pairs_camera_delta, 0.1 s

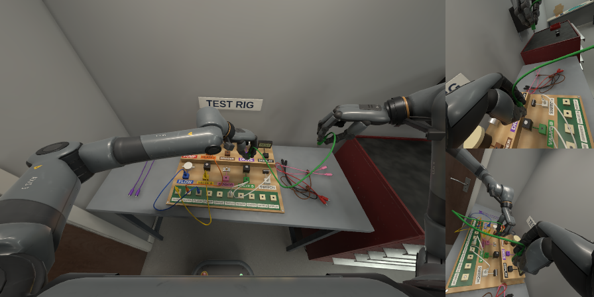R 308 -31 445, -28 60 75, -80 -57 16, 2, tips 16 36 123, 24 57 125, 6 53 124, -14 43 56. L 98 25 569, 21 74 64, -84 48 -27, 3, tips 17 -38 123, 24 -58 125, 6 -57 125, -13 -42 57. Base. Head 0 49. Camera 643, 0 -66 -75

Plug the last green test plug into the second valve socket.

R: position x=+15 y=+36 z=+38 rotation rx=-4.3 ry=+2.9 rz=+0.1 grip=-2 thumb thumb_x=+3 thumb_y=+20 thumb_z=-8 index index_x=-1 index_y=-13 index_z=-5 middle middle_x=+0 middle_y=-8 middle_z=-5 ring ring_x=+0 ring_y=+0 ring_z=+0 | L: position x=+5 y=+8 z=+5 rotation rx=+0.3 ry=+0.1 rz=+0.5 grip=-3 thumb thumb_x=+3 thumb_y=-21 thumb_z=-9 index index_x=-1 index_y=+13 index_z=-5 middle middle_x=+0 middle_y=+11 middle_z=-6 ring ring_x=+0 ring_y=+1 ring_z=+1 | base forward=+0 left=+0 turn_left=+0.0
